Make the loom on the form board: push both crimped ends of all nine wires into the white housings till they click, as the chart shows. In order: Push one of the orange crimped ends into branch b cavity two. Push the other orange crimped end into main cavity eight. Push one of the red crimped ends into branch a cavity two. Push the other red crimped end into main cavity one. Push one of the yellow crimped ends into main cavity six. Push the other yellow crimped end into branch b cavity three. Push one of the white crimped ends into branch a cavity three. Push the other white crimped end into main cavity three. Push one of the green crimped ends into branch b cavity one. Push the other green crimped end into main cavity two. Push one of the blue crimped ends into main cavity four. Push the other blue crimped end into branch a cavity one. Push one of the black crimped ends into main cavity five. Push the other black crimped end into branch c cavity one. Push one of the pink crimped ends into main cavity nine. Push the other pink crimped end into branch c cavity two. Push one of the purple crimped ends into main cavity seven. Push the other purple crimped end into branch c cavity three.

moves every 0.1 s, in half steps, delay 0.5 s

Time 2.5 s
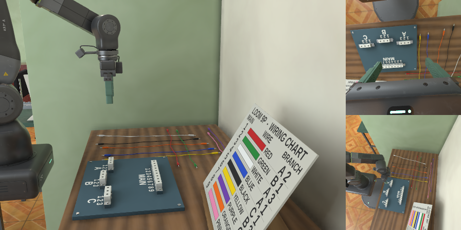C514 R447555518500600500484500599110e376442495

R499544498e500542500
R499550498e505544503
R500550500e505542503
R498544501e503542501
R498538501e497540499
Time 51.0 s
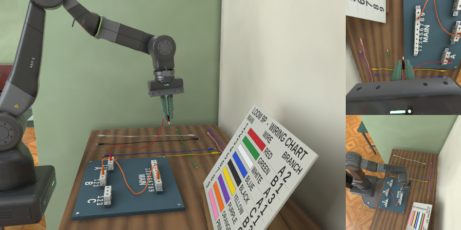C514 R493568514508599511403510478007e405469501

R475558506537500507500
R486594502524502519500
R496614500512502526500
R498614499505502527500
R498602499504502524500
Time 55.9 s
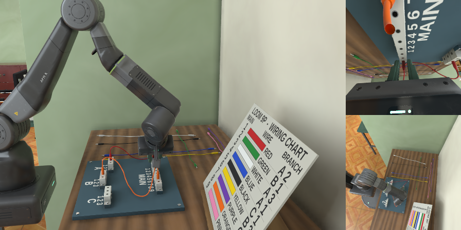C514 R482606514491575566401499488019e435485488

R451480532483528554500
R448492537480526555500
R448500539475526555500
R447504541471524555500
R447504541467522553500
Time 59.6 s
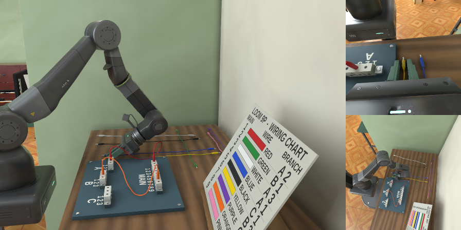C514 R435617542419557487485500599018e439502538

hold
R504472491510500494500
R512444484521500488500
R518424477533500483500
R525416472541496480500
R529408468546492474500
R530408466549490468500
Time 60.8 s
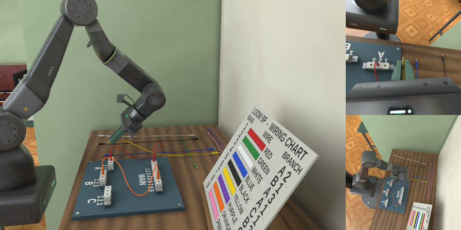C514 R443592534435575512475464590006e420478515

R559506438538468458500
R562520437534464457500
R559522438531462455500
R559522438525462452500
R558520437522462451500
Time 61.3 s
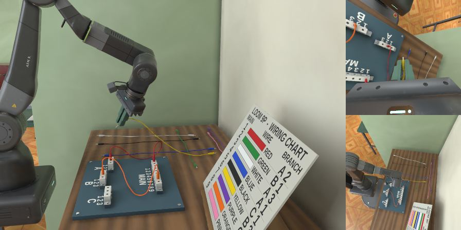C514 R455577521461584537442446561006e406469499

R556520440517462451500
R558522441513462451500
R553532446509462453500
R546544451507464459500
R528556469504476478500
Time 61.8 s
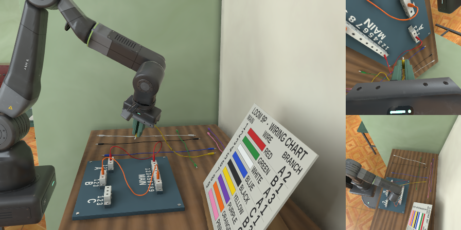C514 R472583504482584551408468520006e414472489

R511562487504488497500
R500556500502494505500
R497542501502498505500
R497522501
hold
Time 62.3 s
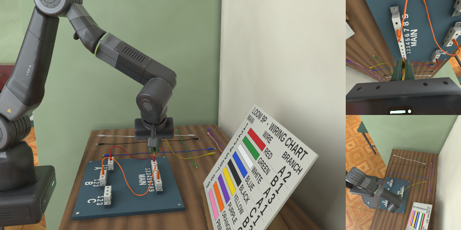C514 R486594490496583556401503488006e426479481

hold
hold
R497498501
hold
hold
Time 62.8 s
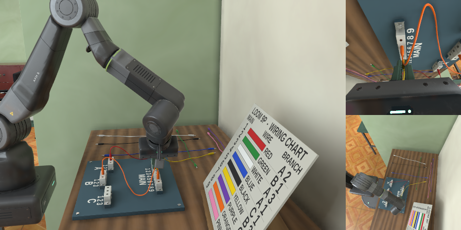C514 R486603490491582557401500485006e434484480

R499500502
R499502502
R498502504
R496502503
R497506501
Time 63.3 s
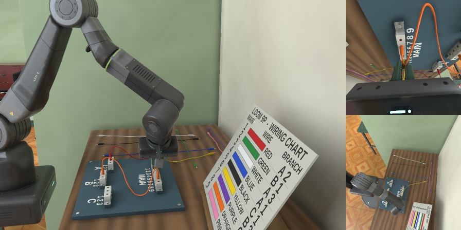C514 R486603490491582557401500485006e434484480

R499512502
R499508502
hold
hold
R497508501
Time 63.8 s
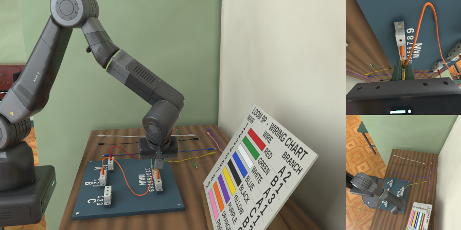C514 R486604491491582557401500485006e434485480

R497514501
R497518501
R497520501
R497518501
R497510501497500501512
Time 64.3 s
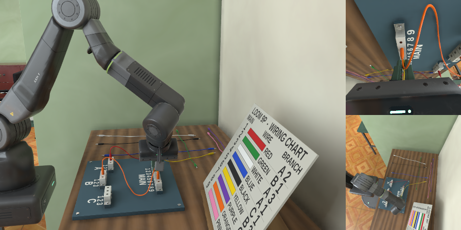C514 R486606491491582557401500485006e435485480

R497506501
R497502501
R497500501
hold
hold
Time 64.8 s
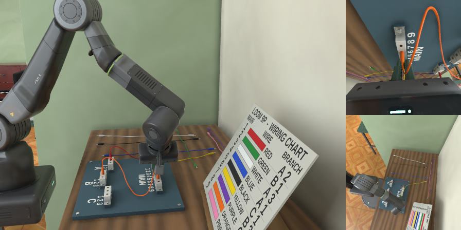C514 R486607491491581558401500485006e437486479

hold
hold
hold
R503472488490496488500
R510448480480490477500
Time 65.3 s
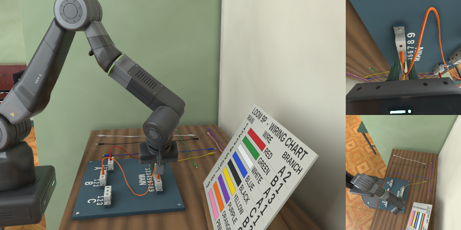C514 R486607491491582557401500485019e436486479

R514440489472480471500
R519450502467472468500
R523458518465466467500
R524466525466464470500
R526474533466460470500
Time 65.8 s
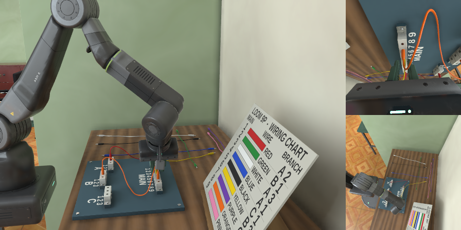C514 R487602488497586551402507481019e430481481

R529482541464454469500
R532490549464450469500
R533498552468450471500
R535500552469448472500
R535502555470446470500
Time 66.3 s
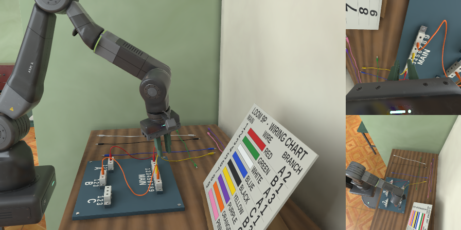C514 R494591493512597522419522446019e417473493

R536502558472446471500
R537502560476446471500
R540504564479444470500
R545504568484444468500
R555506584497446465500
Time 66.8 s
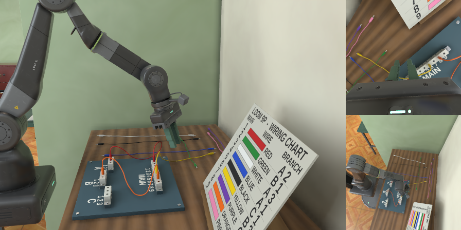C514 R503591507533594503462516409019e415473503

R567508600512450461500
R575514610520452459500
R574524609521454461500
R562550588512456470500
R549572564504460478500
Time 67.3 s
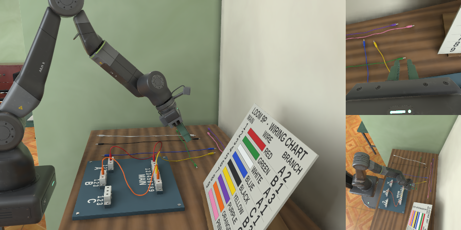C514 R516592527557581512516504401019e421477511

R534570541499468484500
R522554524498478490500
R512528508500490496500
hold
hold
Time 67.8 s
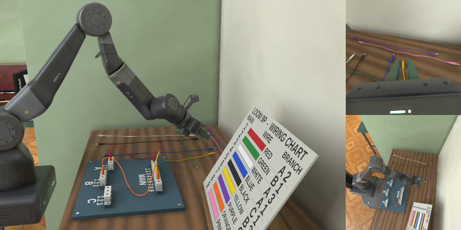C514 R534603554565559548557503418019e442495518

R499498497500500500500
hold
hold
hold
hold
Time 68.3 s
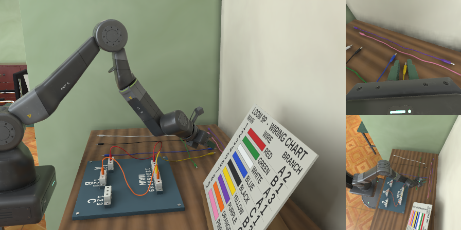C514 R537610557562557554565500424019e448502519

hold
R497498496
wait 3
R500510500
R500522500
R499528497
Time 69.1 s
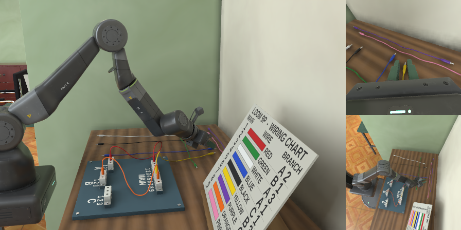C514 R537610557562557554566500424019e448502519

R497524496
R498516499
R498510499
R498504499
hold
hold
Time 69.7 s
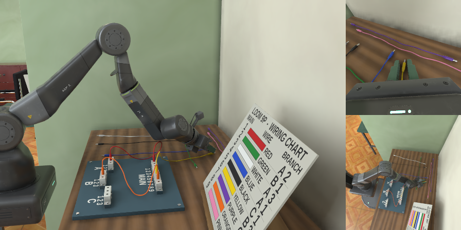C514 R537616556562557554565500424019e451506520

R498498499500500500481
hold
hold
hold
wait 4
R487472489501506503500
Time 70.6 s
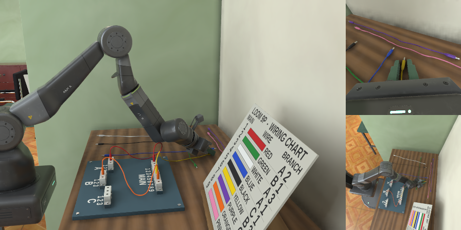C514 R537617556562557554566500424009e452507520

R472446480501510503500
R460426472502516505500
R456420467503522508500
R453414464505524509500
R450410462502522510500
R448406461500520509500
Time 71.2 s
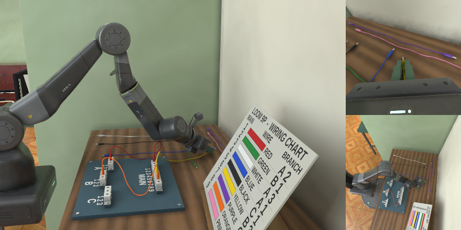C514 R534612554563558552563501422007e447501519

R446404460499518506500
R443402457496514503500
R440400453495512502500
R431406444491516505500
R420416436491518509500
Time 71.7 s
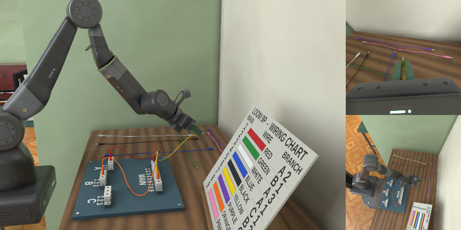C514 R521588545568562540545508411007e425480513

R409428431497524514500
R406436428506530519500
R407442426521538521500
R411448428532546525500
R413464431538546527500
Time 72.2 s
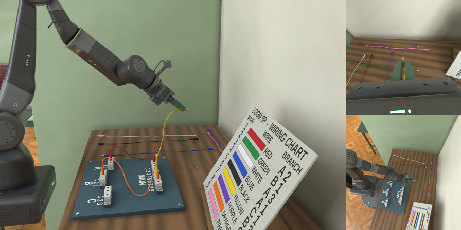C514 R503563531570566526531504405007e393465501

R416484435539544530500
R420506436539544534500
R423522438538544536500
R428528443538544536500
R431530446538544536500
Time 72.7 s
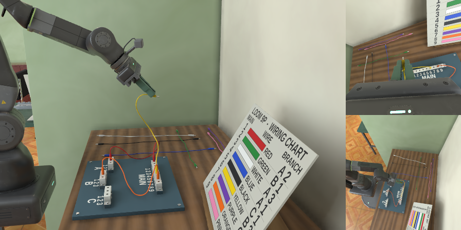C514 R478548511563575518493529404007e360462487

R434530448537544534500
R438532450538544532500
R445546458539544534500
R457566466536540540500
R476594477531528546500
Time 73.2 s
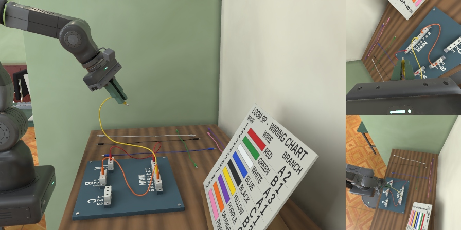C514 R457553495546585526445550433007e346464489

R492616489528516552500
R500620496524510552500
R501610498518506545500
R500592500513504533500
R497574501507502526500
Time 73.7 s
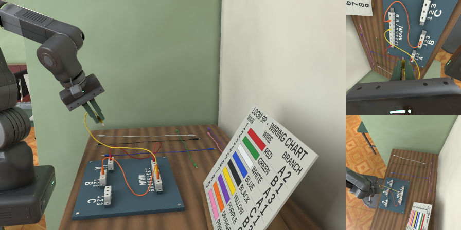C514 R444569485528587541411540476007e360462493

R497556501506500521500
R500542500505500513500
R498524499501500507500
hold
hold
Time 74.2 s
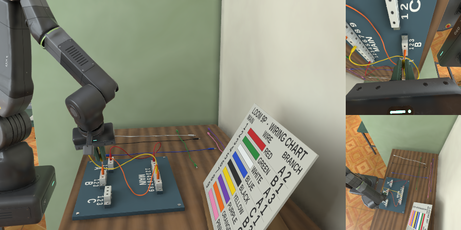C514 R444597484497584555401506485007e404468479

hold
hold
hold
R499500502
R498500504
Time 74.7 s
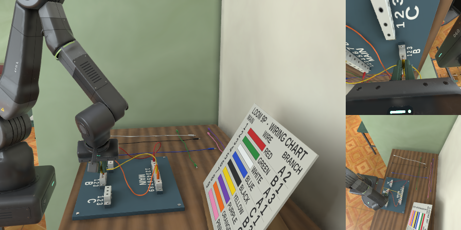C514 R444603484491582556401500485007e413472477

hold
hold
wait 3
R500502500
R502506501
R502510501
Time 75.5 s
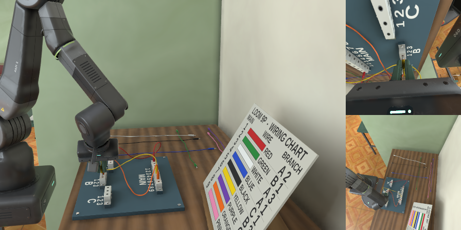C514 R444603484491582556401500485007e413472477

R500512500
hold
hold
hold
R500510500
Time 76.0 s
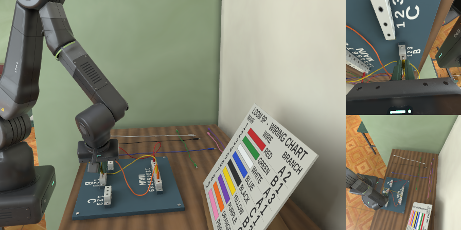C514 R444604484491582556401500485007e414473476

R500516500
R500518500
R499520502
R499514502498500499500
R499512502498500499512
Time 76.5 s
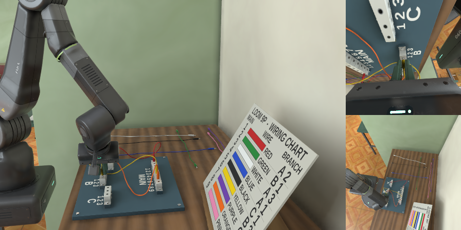C514 R444606484491582557401500485007e416474476

R499506502
R499500502
hold
hold
hold
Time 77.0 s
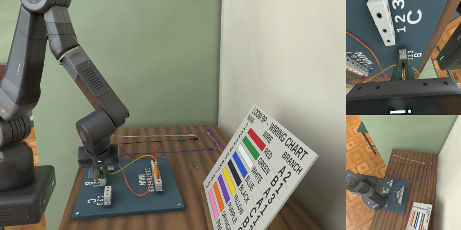C514 R444607484491581558401500485007e418475475

hold
hold
R506474492493498492500
R513448486484494483500
R520440505478482481500
R528446529475468483500
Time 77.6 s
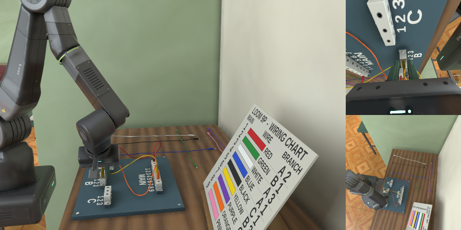C514 R444608484491582557401500485019e417475475

R538454550472460484500
R544462564472456484500
R549474582474452485500
R553486597473452487500
R557496606473454487500
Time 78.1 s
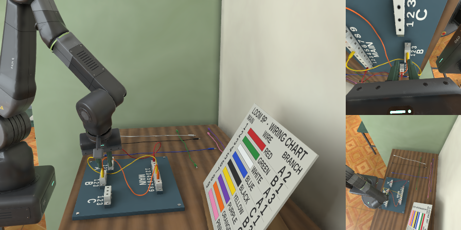C514 R449596486495590543405509471019e402467484

R558502609476456486500
R558504609478460485500
R558506609480464481500
R557506610481468480500
R559504611482470478500
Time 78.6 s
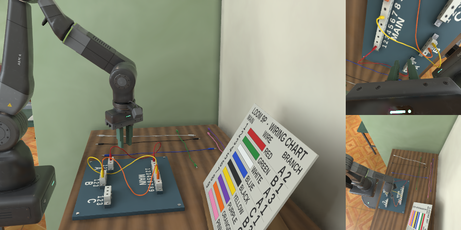C514 R463590509495599515429507430019e399467499

R561504612485474475500
R561506612488476474500
R562506610489478472500
R562504610491480473500
R561504612493482472500
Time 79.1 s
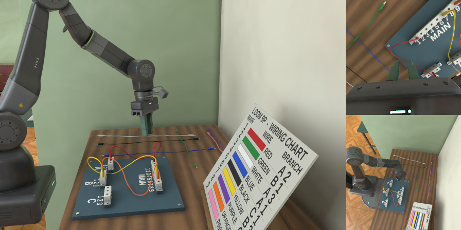C514 R479591540511599495457500410019e408473517

R563504613496482471500
R564506611499484470500
R565508609499486470500
R563522604500486473500
R558538595501488476500
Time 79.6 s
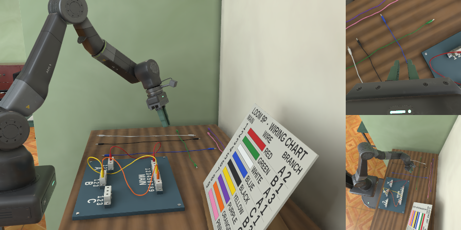C514 R496592572537592489476498403019e414483537

R552556581501490480500
R544566566499492484500
R536562549499494488500
R527548536502496492500
R515526514
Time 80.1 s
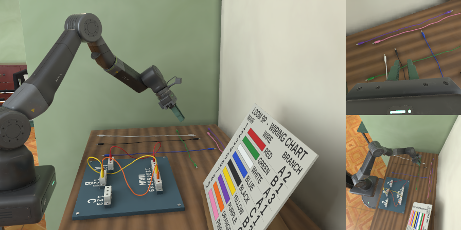C514 R512597603559580494490500401019e421500555

hold
R503498495
hold
R499502497
R500510496499500502500
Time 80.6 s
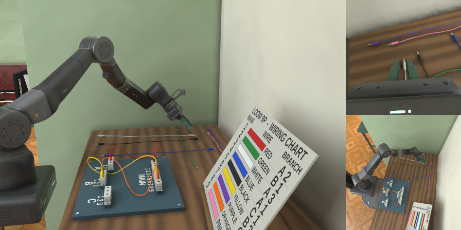C514 R520611616567574497495500400019e427517565

R499522493498500504500
R500526491500500504500
R501524494
R500516496
R499510497
